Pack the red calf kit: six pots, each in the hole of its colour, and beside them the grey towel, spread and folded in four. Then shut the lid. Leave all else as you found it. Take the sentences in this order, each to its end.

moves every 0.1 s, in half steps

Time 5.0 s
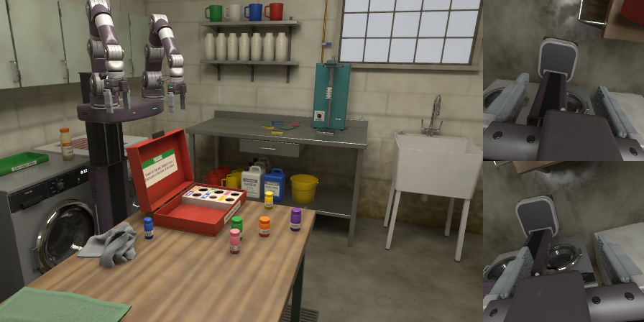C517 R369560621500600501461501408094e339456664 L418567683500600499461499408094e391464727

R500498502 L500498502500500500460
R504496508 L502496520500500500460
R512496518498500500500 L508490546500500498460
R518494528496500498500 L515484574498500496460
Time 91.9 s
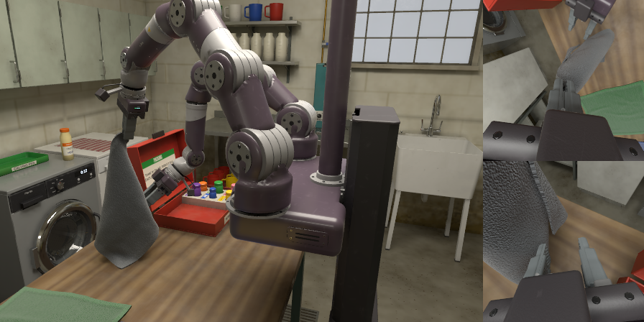C517 R417621516429564473464500593042e473515527 L416559504476594523555533423004e475480444

R486504492
R470510486
R466514484
R466514484
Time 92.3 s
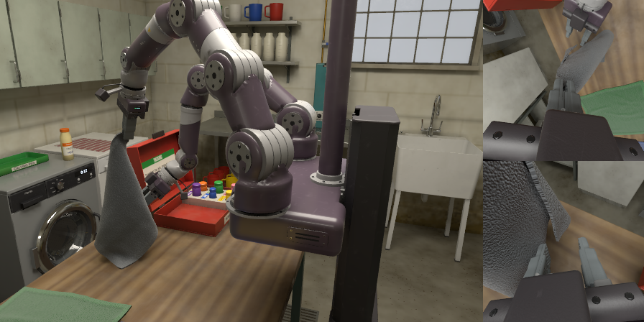C517 R411624514429565473464500593042e471518525 L416559504476594523555533423004e475480445

R468514484
R470512484
R470510484
R472510488
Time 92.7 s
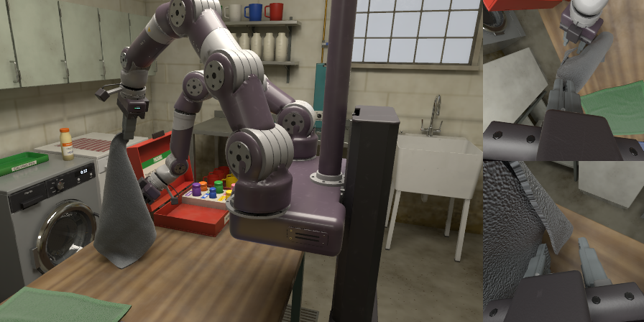C517 R403627511429565473464500593042e468523521 L416559504476594523555533423004e475480444

R484506492
hold
hold
R504498500498500500500
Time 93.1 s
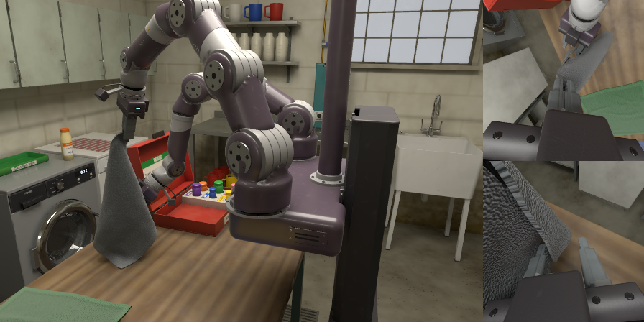C517 R402628510429564473464500593042e467524520 L416559504476594523555533423004e475480444

hold
hold
hold
hold
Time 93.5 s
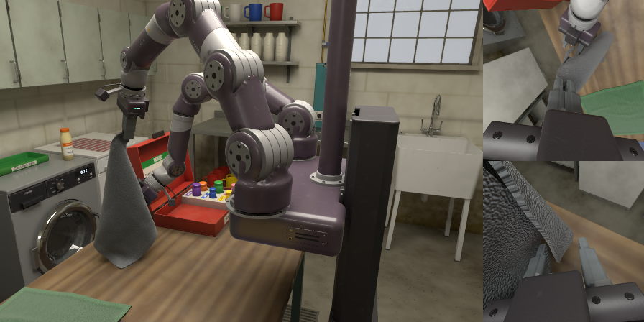C517 R402628510429564472464501593042e467524521 L416559504476594523555533423004e475480444

hold
hold
hold
hold
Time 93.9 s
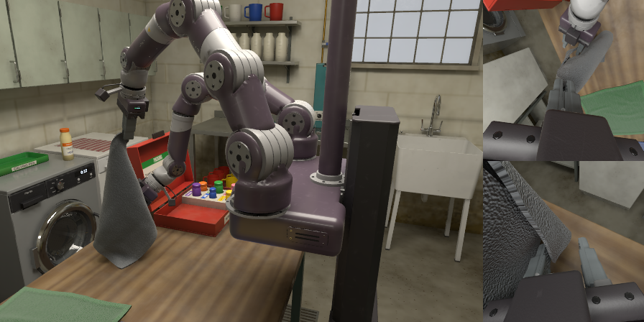C517 R402628510429564472464501593042e467524521 L416559504476594523555533423004e475480444

R502498498500500500460
R502498498500500500460
R502498498502500502475
hold
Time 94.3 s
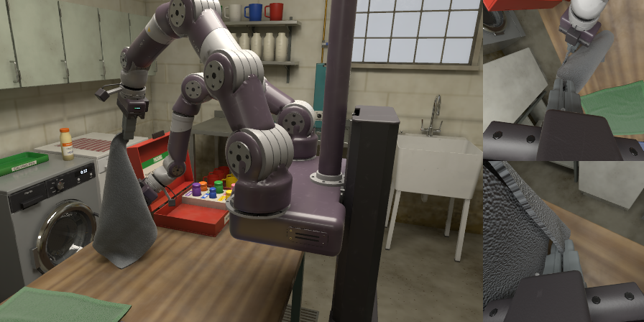C517 R402628510428564472464500593006e467524521 L416559504476594523555533423004e475480444

R502498498500500500500
hold
hold
hold
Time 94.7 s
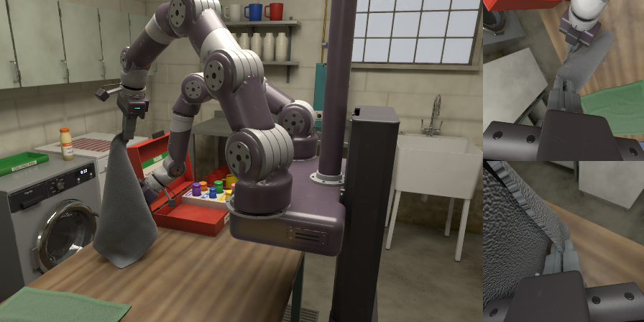C517 R402628510429564472464500593006e467524521 L416559504476594523555533423004e475480444

hold
hold
hold
hold
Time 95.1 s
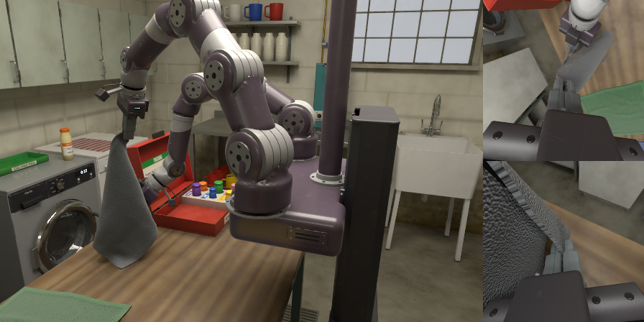C517 R402628510429564472464500593006e467524521 L416559504476594523555533423004e475480444

hold
hold
hold
hold
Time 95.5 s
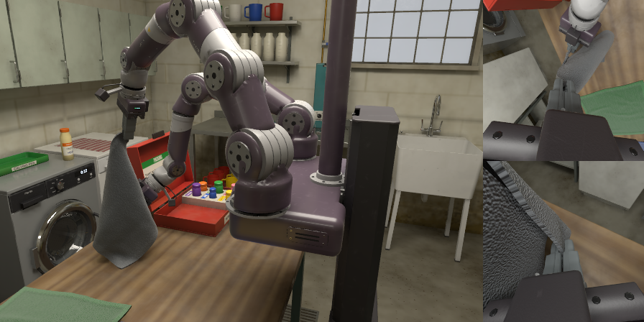C517 R402628510429564472464500593006e467524521 L416559504476594523555533423004e475480444

hold
R516486504514506498500 L504498484498506502500
R530476510528512496500 L508500468494512502500
R538472510532512494500 L512500458492514502500
